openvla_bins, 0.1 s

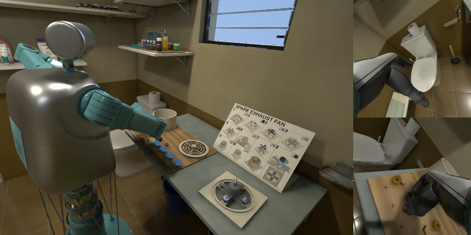R -223 89 1242, -3 91 42, 41 -37 83, 12, tips 17 28 106, 17 66 108, 6 43 74. L -559 -111 1296, -4 91 42, -28 40 -87, 96, tips 15 12 123, 21 -106 124, 4 -106 125. Base. Camera 627, 4 -91 -42

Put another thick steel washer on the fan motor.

128 128 128 128 128 128 20 128 128 128 129 127 128 128 128 128 128 128 128 128 128 128 255 128 128 128 128 128 128 128 128 128 128 128 128
